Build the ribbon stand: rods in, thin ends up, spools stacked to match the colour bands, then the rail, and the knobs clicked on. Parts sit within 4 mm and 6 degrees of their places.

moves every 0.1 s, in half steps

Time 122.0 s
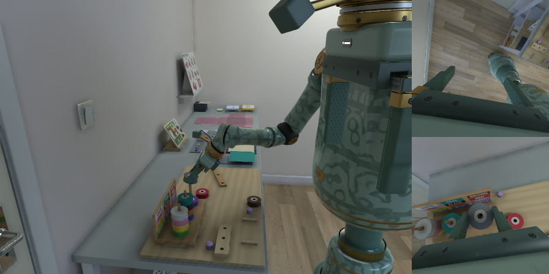C518 R481618485435576510516501599052e577588519 L540530318500600500500500600110e611463315

R500520500498500484500
R496524500495500470500
R496536500495500474500
R498550500498498484500
R500560500
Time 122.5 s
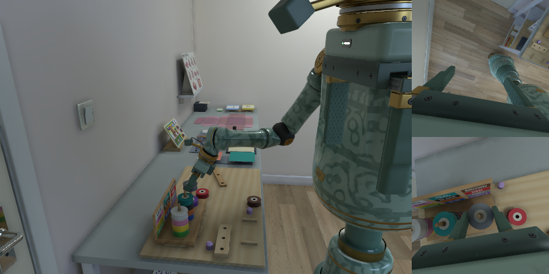C518 R480628485450586507515501599052e572587515 L540530318500600500500500600110e611463315

R502562500
R502544500
R502522500
hold
R500500502
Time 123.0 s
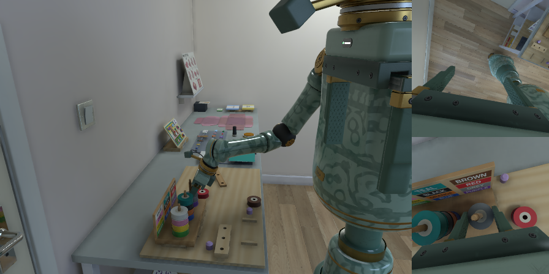C518 R480637485450587507515501599052e573588514 L540530318500600500500500600110e611463315

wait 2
R500500500
R500500500500500500511
hold
R500498500
hold
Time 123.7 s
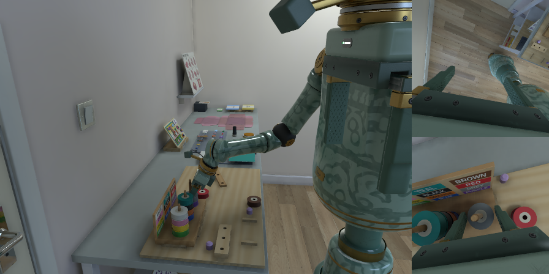C518 R480637485450587507515501599063e573588514 L540530318500600500500500600110e611463315

hold
hold
R506492500
R526474499
R542462509500500500503e531502527
R549466541500500502500e541496551
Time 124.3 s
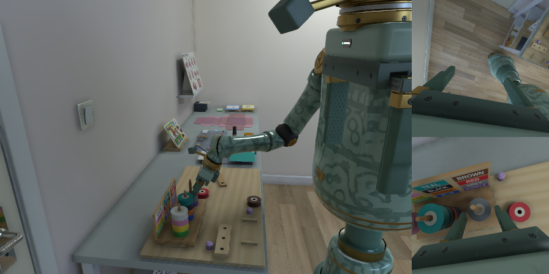C518 R485633486450586507515501599065e577588517 L540530318500600500500500600110e611463315

R542480573500500504503
R522506591502500504500
R504528592502500504500
R496536570
R495530544500500502500
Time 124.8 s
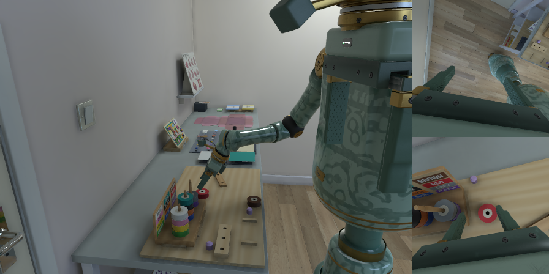C518 R490635507447585508515500599068e586584532 L540530318500600500500500600110e611464315

R499520520
R500508506
hold
hold
R500520500500500500495
